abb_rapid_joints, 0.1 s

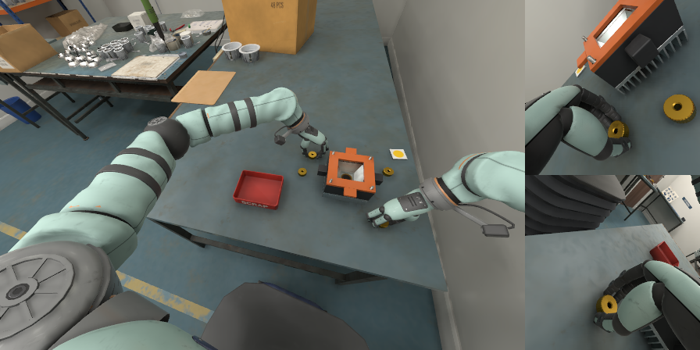R joints 78 69 -72 110 135 -69 -48, 441 -150 12, -1 0 -100, -39 92 0, 22, tips 13 23 104, 18 58 105, 3 58 105. L joints 82 45 -64 78 116 -64 -19, 606 63 13, 0 0 -100, -21 98 0, 23, tips 13 -22 104, 18 -58 105, 3 -58 105. Torso joints 133. Base. Camera 215 32 465, 49 29 -82, 36 -92 -11
T_ROB_R: MoveAbsJ [77.7,69.4,-71.5,110.2,135.5,-69.5,-48.3], vmax, fine, tool0;
T_ROB_R: g_MoveTo 22.4;
T_ROB_R: Set_thumb [12.5,22.5,104.2];
T_ROB_R: Set_index [18.3,57.5,105.1];
T_ROB_R: Set_middle [3.0,57.6,105.0];
T_ROB_L: MoveAbsJ [82.0,45.3,-64.1,78.3,115.7,-64.4,-18.7], vmax, fine, tool0;
T_ROB_L: g_MoveTo 23.2;
T_ROB_L: Set_thumb [12.8,-22.4,104.4];
T_ROB_L: Set_index [18.1,-57.9,105.3];
T_ROB_L: Set_middle [3.0,-58.5,104.8];
Set_torso [132.8];
Set_base [0.0,0.0,0.0];

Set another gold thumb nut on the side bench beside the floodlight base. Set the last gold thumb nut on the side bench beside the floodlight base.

T_ROB_R: MoveAbsJ [77.6,69.4,-71.5,110.1,135.5,-69.4,-48.4], vmax, fine, tool0;
T_ROB_R: g_MoveTo 26.4;
T_ROB_R: Set_thumb [12.5,20.4,104.2];
T_ROB_R: Set_index [18.3,58.6,105.1];
T_ROB_R: Set_middle [3.0,58.8,105.0];
T_ROB_L: MoveAbsJ [82.1,45.3,-64.1,78.3,115.7,-64.4,-18.7], vmax, fine, tool0;
T_ROB_L: g_MoveTo 26.0;
T_ROB_L: Set_thumb [12.9,-21.4,104.4];
T_ROB_L: Set_index [17.9,-59.3,105.2];
T_ROB_L: Set_middle [3.0,-60.0,104.9];
Set_base [0.0,-0.1,0.0];
